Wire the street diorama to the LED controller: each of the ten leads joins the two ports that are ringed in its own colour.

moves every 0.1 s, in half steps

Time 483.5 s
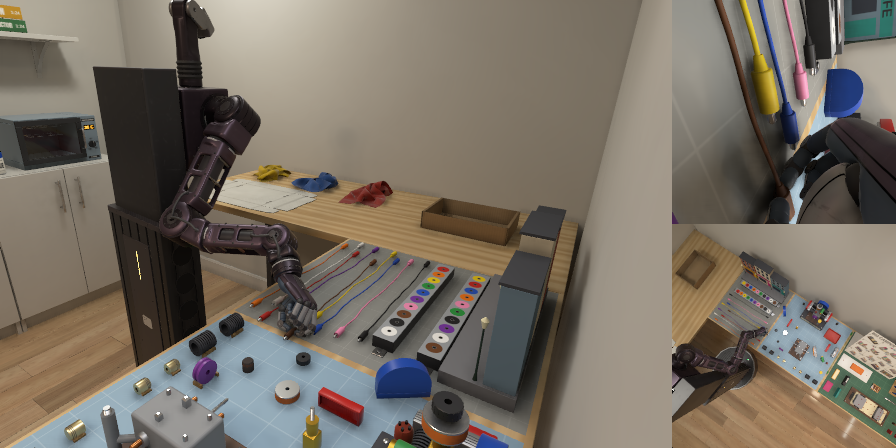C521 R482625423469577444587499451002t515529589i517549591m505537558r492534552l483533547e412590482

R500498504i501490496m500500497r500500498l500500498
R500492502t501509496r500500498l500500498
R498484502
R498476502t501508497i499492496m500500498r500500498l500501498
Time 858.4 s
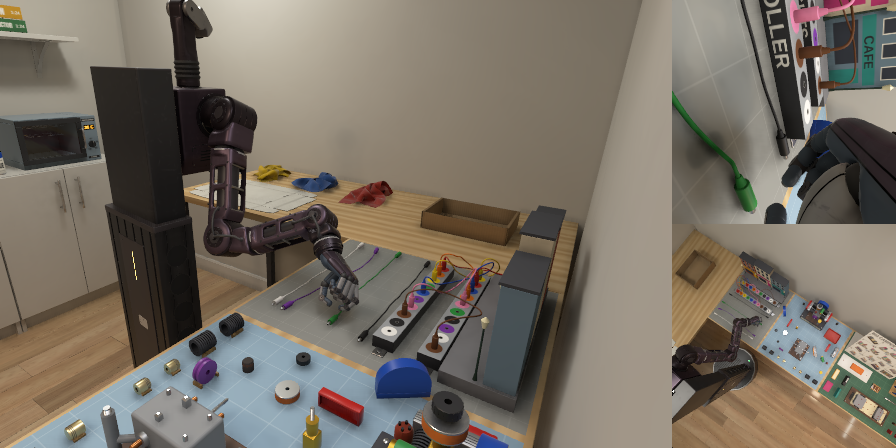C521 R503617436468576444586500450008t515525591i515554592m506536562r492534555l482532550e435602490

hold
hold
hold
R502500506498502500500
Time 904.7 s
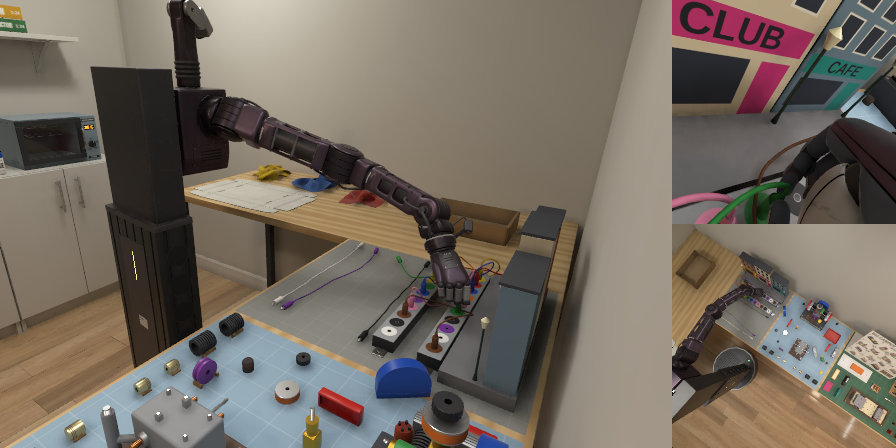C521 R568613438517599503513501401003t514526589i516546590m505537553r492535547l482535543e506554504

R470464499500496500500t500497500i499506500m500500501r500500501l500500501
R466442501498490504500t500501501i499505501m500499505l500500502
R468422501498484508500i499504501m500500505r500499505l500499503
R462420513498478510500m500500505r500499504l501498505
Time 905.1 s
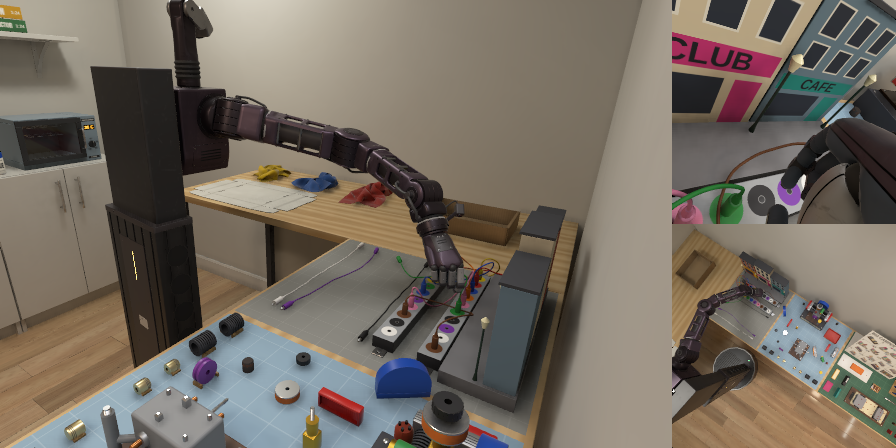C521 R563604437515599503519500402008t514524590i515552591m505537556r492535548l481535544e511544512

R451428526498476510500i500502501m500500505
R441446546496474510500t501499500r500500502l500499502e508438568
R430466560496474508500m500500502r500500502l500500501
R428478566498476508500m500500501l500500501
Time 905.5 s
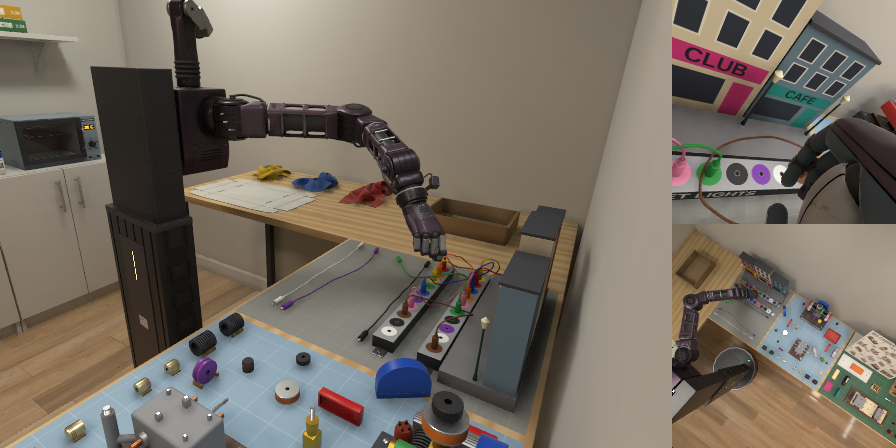C521 R550590446508600503538500407008t515525590i515554592m505537562r492534553l482533548e512531527

R432484562498478508500r500500502
R446488550498482506500
R463494533498488504500l500500501
R482498515
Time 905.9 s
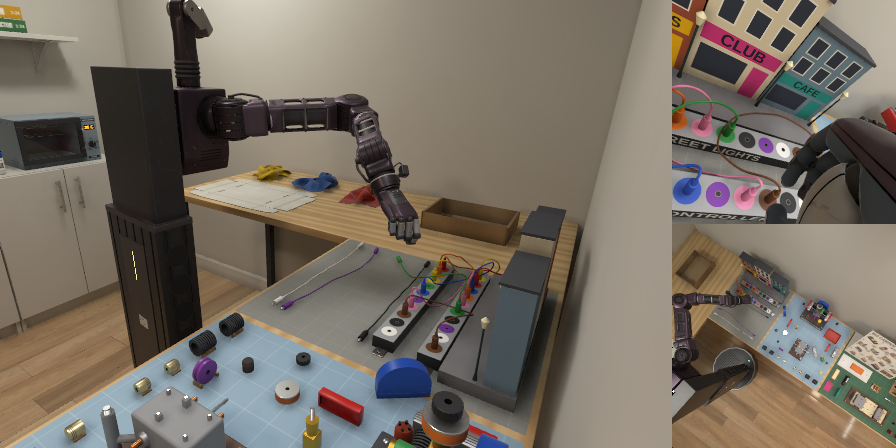C521 R539587456504600502549500413009t515524590i515554592m505536562r492533555l482533549e511527538

hold
R498500502
hold
hold
R500498502
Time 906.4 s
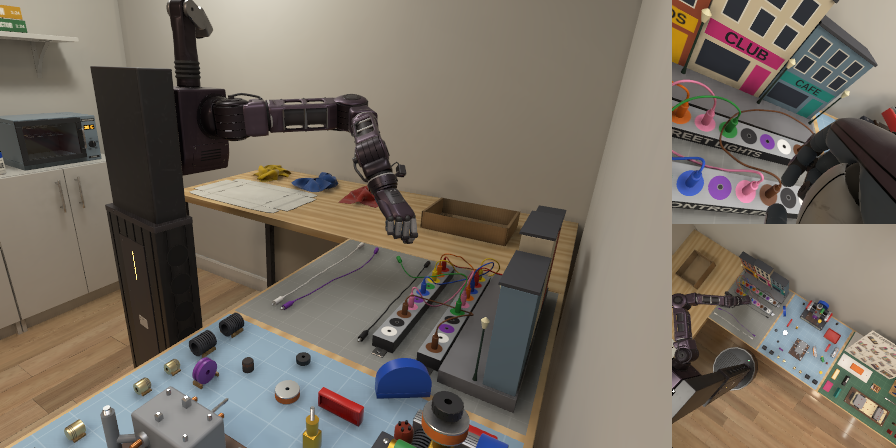C521 R538587457503600502550500413009t515524590i515554592m505536562r492534555l482533550e511527539

R506496504498496500500
R516494508496492498500e500520508
R525492517494490498500e497534518
R533492525492486498500
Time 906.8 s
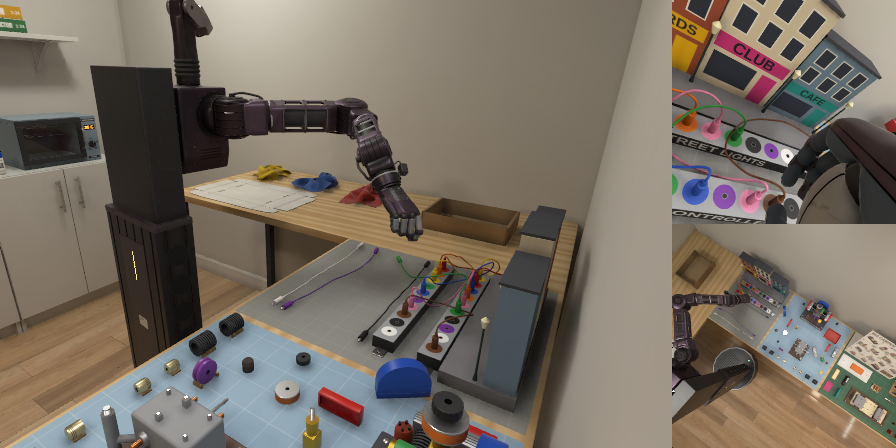C521 R541586459504600500554498416009t515524590i515554592m505536562r492534555l482533550e511531541

R541494535490482496500e491552530
R545498545490478496500e487570534
R548510558490474498500e481580535
R548522566492470500500e475586529
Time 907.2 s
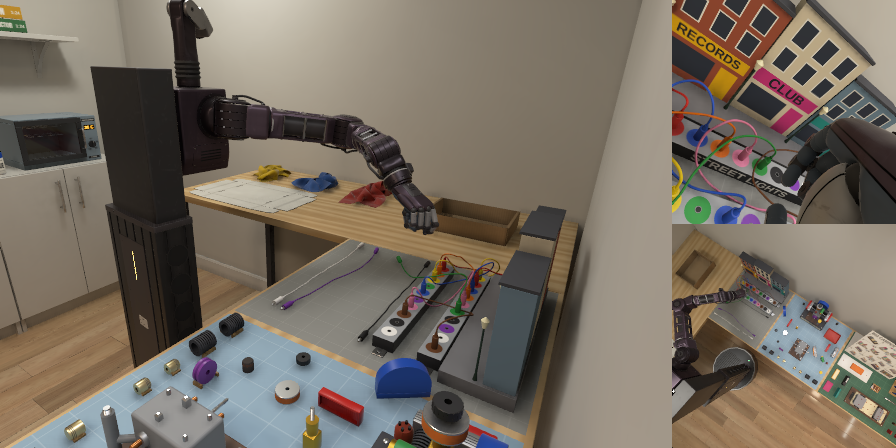C521 R551586468507600493566491425009t515524590i515554592m505536562r492534555l482533550e508543549

R546534573494468500500e467600523
R540546573496468498500e460604515
R532556571498468496500e454608503
R526562569502468494500e446612486
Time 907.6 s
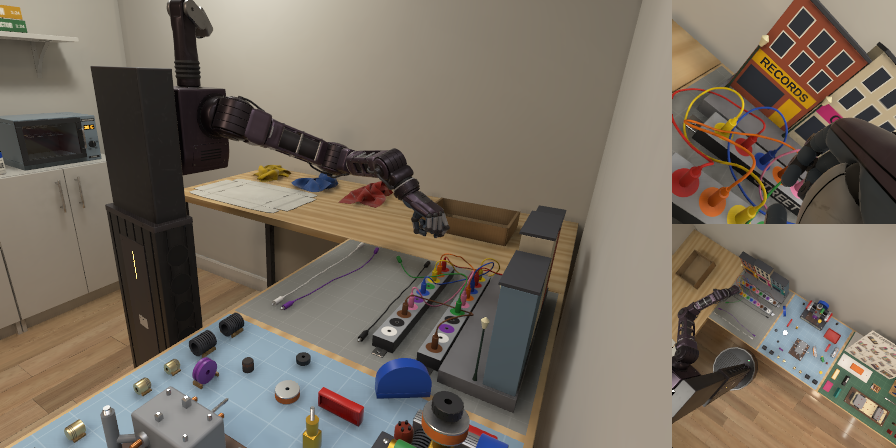C521 R561596483509599491582488443009t515524590i515554592m505536562r492534555l482533550e499565553

R518564563508470492500e443608470
R510566556512470490500e439602454
R502564548516470491500e436596440
R497558538518470491500e436584424
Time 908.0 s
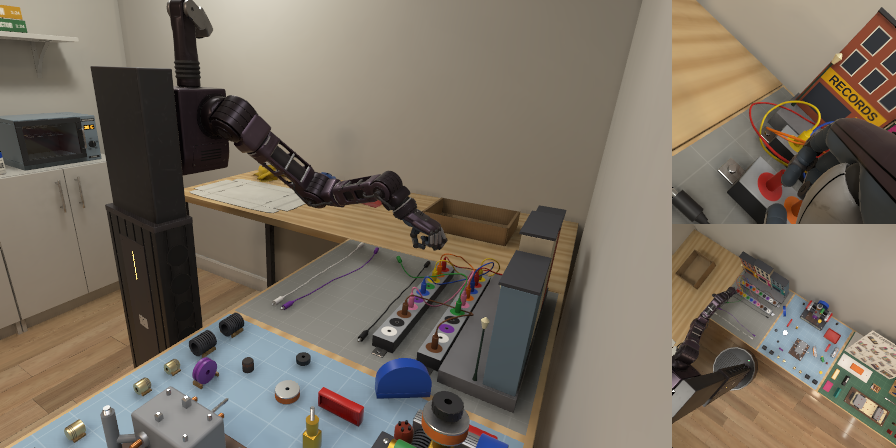C521 R564610496515599501591487462009t515524590i515554592m505536562r492534555l482533550e486587544

R493546528520472491500e441570410
R492530516520472489500e445556396
R492514506522474489500e453538388
R492500502524474491500e462520383
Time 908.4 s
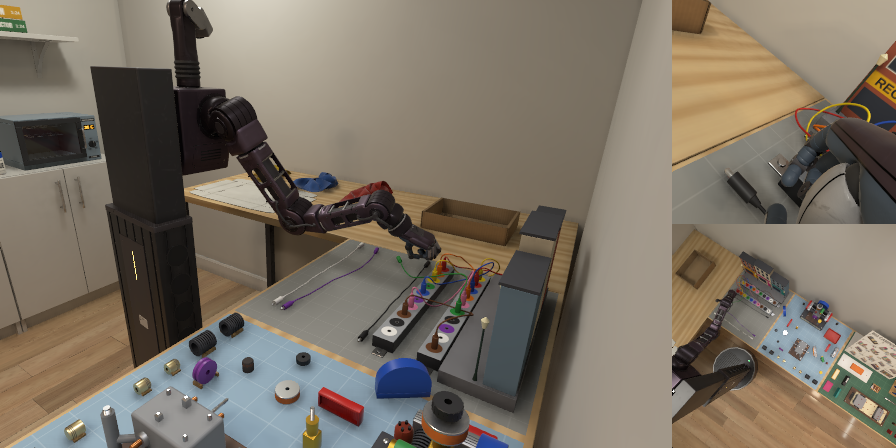C521 R562618500519596519597485479009t515524590i515554592m505536562r492534555l482533550e474599524

R490492504524476495500e468504387
R486488508522476499500e473494393
R482490509522478503500e479486405
R478492511522482507500e483480417
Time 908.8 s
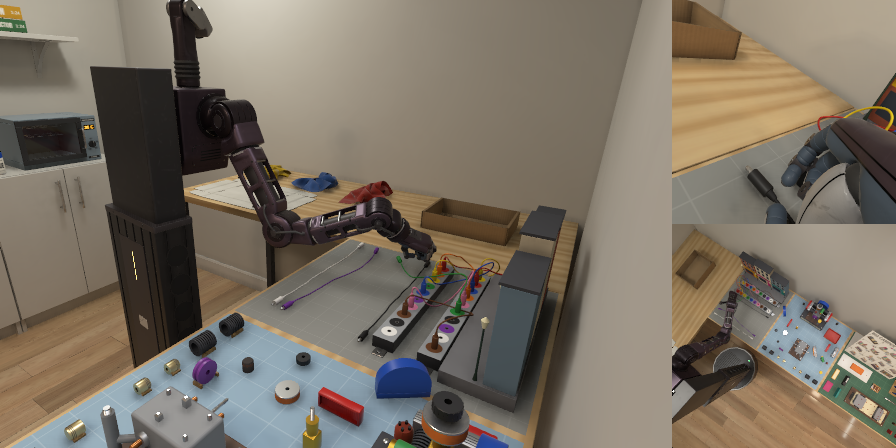C521 R559618502514592537599488494009t515524590i515554592m505536562r492534555l482533550e468599502

R476492511520484509500e484478427
R476496509518486511500e488478440
R476498507516490512500e492478452
R480498507512492510500e493480462
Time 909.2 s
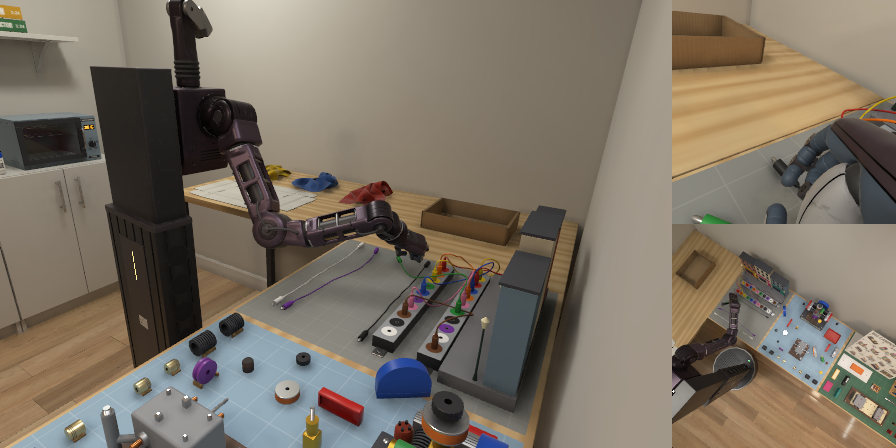C521 R554617504504588548600495502009t515524590i515554592m505536562r492534555l482533550e464595489

R486498506508494508500e497486474
R492498504e500492486
R496500502502498502500e500496494
hold
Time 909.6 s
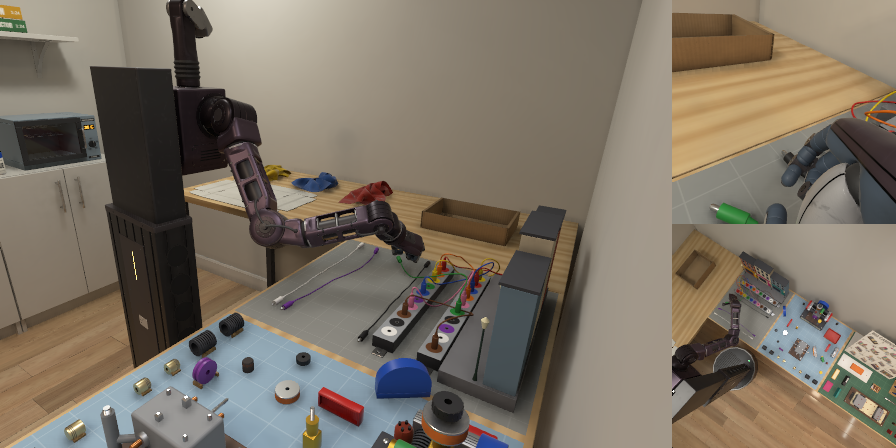C521 R551617505498585552600500505009t515524590i515554592m505536562r492534555l482533550e464593485

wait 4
R500500502
R502500502
hold
hold
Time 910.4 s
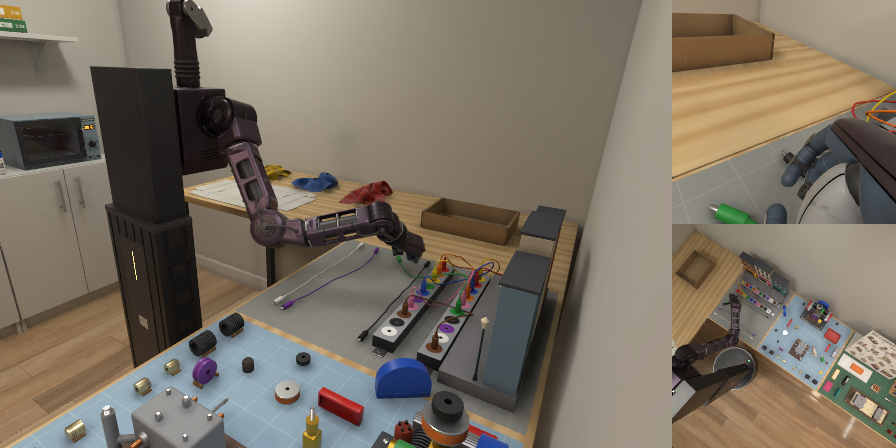C521 R552617505497585553600500505009t515524590i515554592m505536562r492534555l482533550e464592485

hold
R496504508
R492510516
R487518528
R485526534500498500500
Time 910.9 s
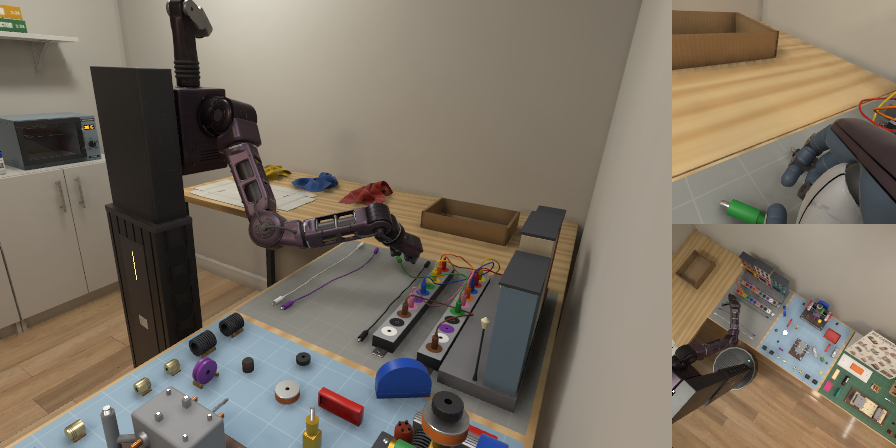C521 R550619507497585553600500505009t515524590i515554592m505536562r492534555l482533550e462594487

R487528528
R492528516
R496522506
R498514502
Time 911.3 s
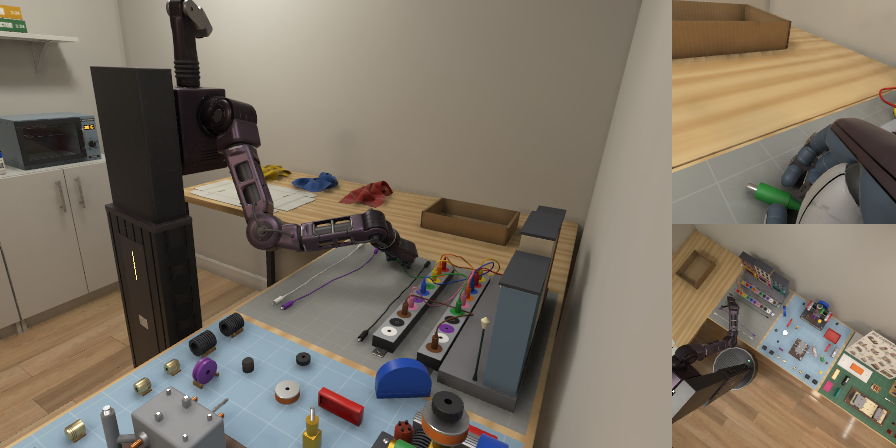C521 R548625511497585553600500506009t515524590i515554592m505536562r492534555l482533550e460596489

hold
hold
hold
hold
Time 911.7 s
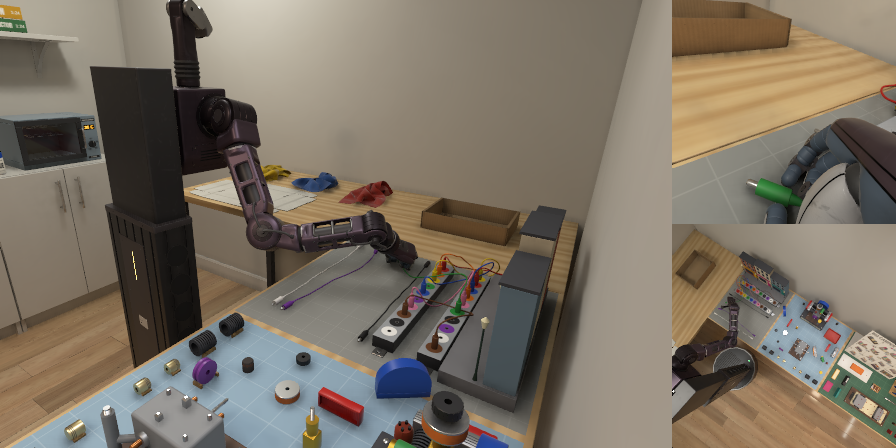C521 R548626511497585553600500506009t515524590i515554592m505536562r492534555l482533550e460596489

Rt499504501i500495500
hold
Rt500504500i501495500
Ri501495500
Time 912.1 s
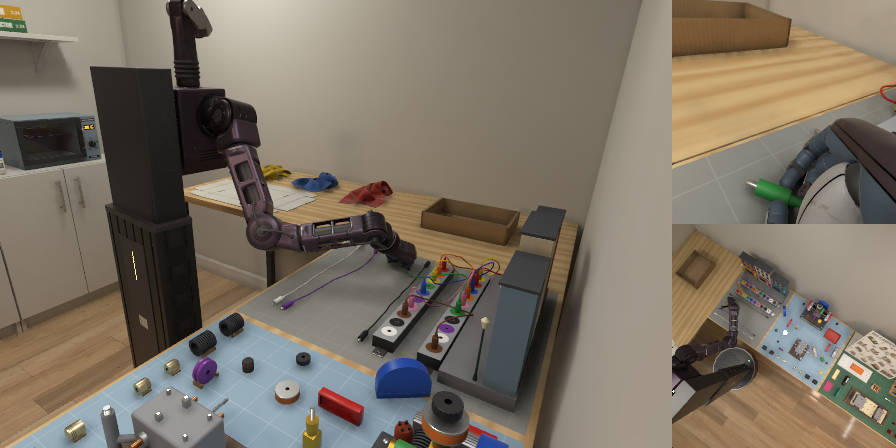C521 R548626511497585553600500506004t515527591i515550592m505536562r492534555l482533550e460596489

Rt500499499i500498499
Rt500503498i500494497m500500499r500500499l501500499
Rt500507497i501492496m500500497r500500497l501500498
Rt500505498i501495498
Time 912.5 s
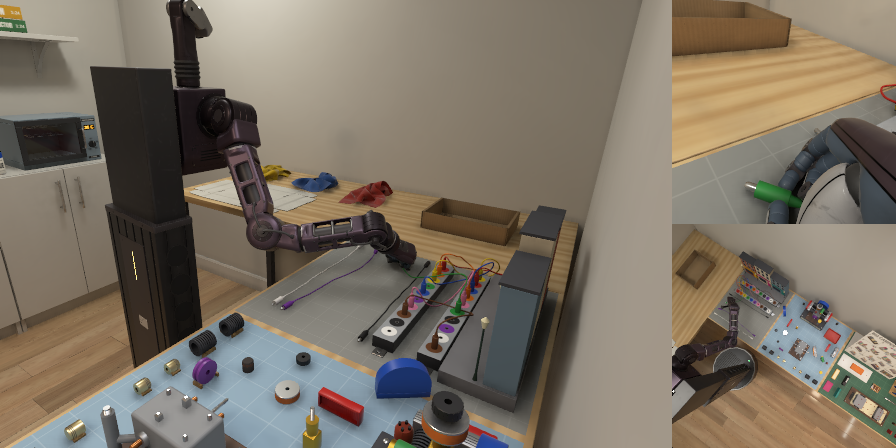C521 R548626511497585553600500506002t514527590i515547591m505536561r492534554l482533549e460596489

Rm500500497l500500498
Rm500500497r500500498l500500498
R500496502r500500498
Rm500500497r500500498l500500498
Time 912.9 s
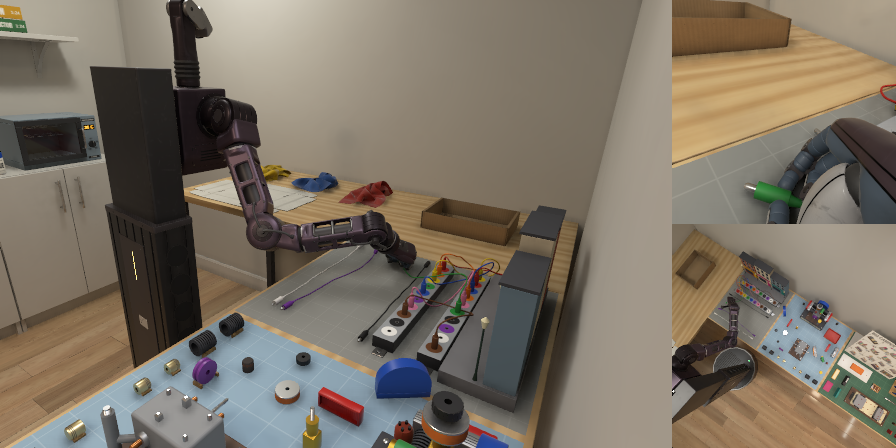C521 R548626511497585553600500506002t514528590i516547592m506537557r492533551l482533547e460596489

R498492502
R498486502m500500498r500501498l500501498
R498480502
R500476500
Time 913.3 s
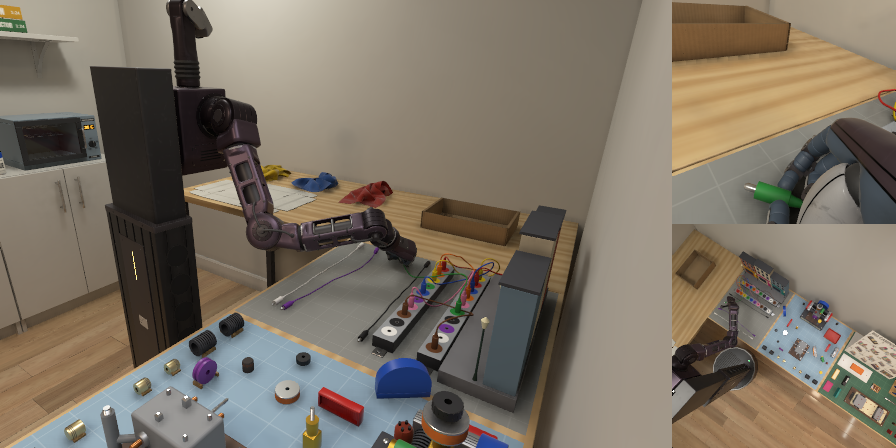C521 R548624512497585553600500506002t514528590i516547592m506537555r492534549l482534545e460596488

R500478500m500501499r500501499l500501499
hold
hold
hold
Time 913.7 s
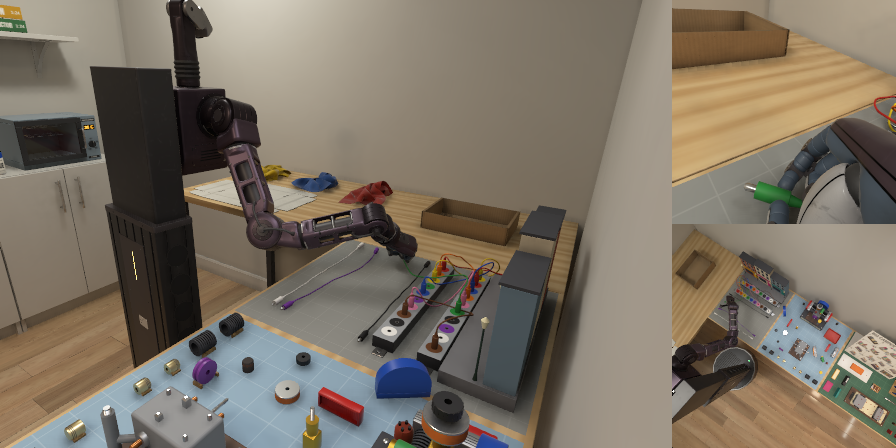C521 R548620511497585553600500506003t514528590i516547592m506537554r492535548l482535544e461595488

R498484502e503490484
R498466500e505480470
R502444490e511468458
R507434478e516456450
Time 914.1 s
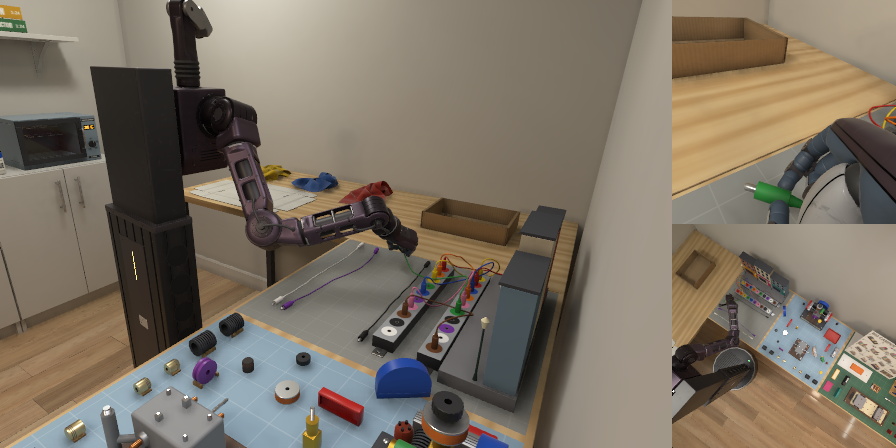C521 R549614510497585553600500506003t514528590i516547592m506538554r492535548l482535544e462592482

R509446472e515460460
R509470474
R505486484
hold
